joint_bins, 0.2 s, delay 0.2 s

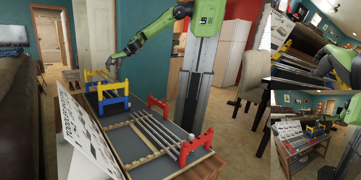R joints -18 58 112 -72 84, 418 -510 246, 17 -24 -96, 57 -77 29, 26, tips 15 26 124, 23 67 126, 6 67 125, -10 40 66. Torso joints 846. Base. Camera 1196 -42 441, -87 -34 -34, -37 93 3

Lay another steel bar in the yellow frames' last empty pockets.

144 116 132 100 123 71 128 128 128 128 128 128 128 128 128 128 128 128 128 128 128 128
